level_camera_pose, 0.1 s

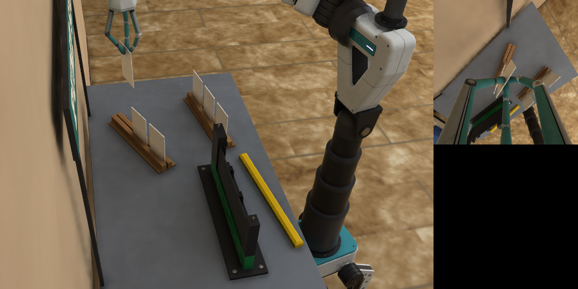R -236 819 1301, 0 100 0, 85 0 53, 0, tips 0 -7 199, 4 4 199, -4 4 199. Base. Camera 1174, 4 68 74, 100 -5 0
R441705575500600500585500553000t500500500i500500500m500500500 B500500500

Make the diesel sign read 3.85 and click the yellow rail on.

R451703562500600500587500549018t500518493i481487490m518488491
